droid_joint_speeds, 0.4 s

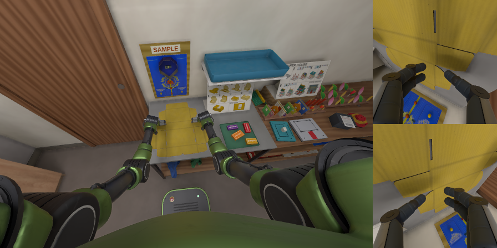R joints -5 20 61 -19 -58 -69, 688 -145 840, 45 43 -78, -12 90 43, 36, tips 0 -27 145, 12 26 147, -12 26 147. L joints -6 21 60 -20 -60 -67, 686 144 839, 45 -41 -79, 8 90 -43, 35, tips 0 27 145, 12 -25 147, -12 -25 147. Torso joints 733. Base. Head -6 57. Camera 104 -7 1725, 54 -5 -84, -10 -99 0

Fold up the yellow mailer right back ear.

[-0.04, 0.30, -0.79, -0.37, 0.65, 0.56, 0.71, 0.000, 0.000, 0.000, 0.000, 0.000, 0.000, 0.000, 0.000, 0.000, -0.05, 0.26, -0.70, -0.30, 0.55, 0.48, 0.71, 0.000, 0.000, 0.000, 0.000, 0.000, 0.000, 0.000, 0.000, 0.000, 0.000, 0.000, 0.000, 0.000, 0.00, 0.00]
